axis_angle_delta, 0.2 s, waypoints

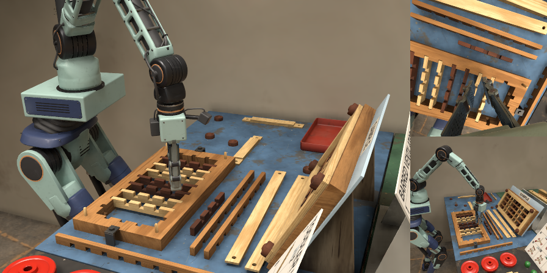R 451 -287 91, 0 0 -100, 45 -89 0, 22. Base. Camera 871 -1296 658, -29 88 -38, 95 30 -3

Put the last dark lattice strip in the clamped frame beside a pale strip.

position: 1.4 -0.1 0.0; rotation: 0.00 0.00 1.00 9.1
